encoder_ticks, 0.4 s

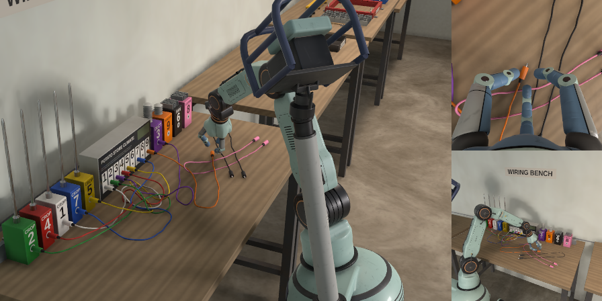R joints 34 8 107 -8 29 137, 435 -331 50, 26 -39 -88, -93 -34 -13, 29, tips 0 -23 147, 19 12 146, -20 12 147. Torso joints 80. Base. Camera -301 1491 1005, 32 -84 -45, -93 -37 3
2434,2138,3263,1957,2379,3601,29,0,-23,147,19,12,146,-20,12,147,80,0,0,2048

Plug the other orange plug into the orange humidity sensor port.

2440,2144,3275,1980,2357,3545,29,0,-22,146,19,12,146,-20,12,147,80,0,0,2048
